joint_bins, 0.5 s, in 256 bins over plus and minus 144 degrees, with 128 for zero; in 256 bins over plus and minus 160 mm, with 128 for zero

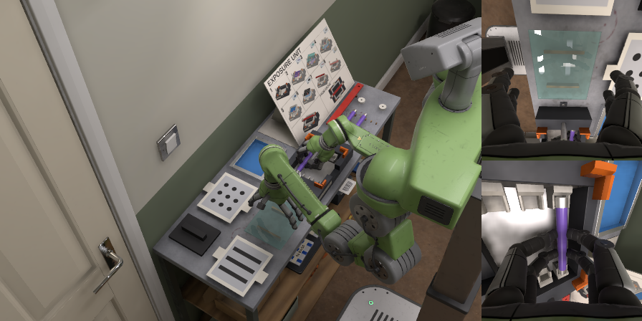R joints -3 -29 38 96 151 91 155, 488 -183 37, 48 0 -88, 88 2 48, 8, tips 18 -11 145, 18 13 145, -18 12 145, -18 -12 145. L joints -17 -19 59 72 121 147 -43, 446 90 89, 0 0 -100, 100 0 0, 126, tips 18 82 142, 18 -81 143, -18 -81 143, -18 81 143. Torso joints 785. Base. Camera -134 942 1562, 41 -50 -76, -82 -56 -7

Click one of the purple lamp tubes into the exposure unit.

128 130 126 125 130 124 129 0 128 129 127 128 128 129 128 128 128 128 128 127 128 129 128 127 128 128 128 255 128 128 128 128 128 128 128 128 128 128 128 128 128 128 128 128
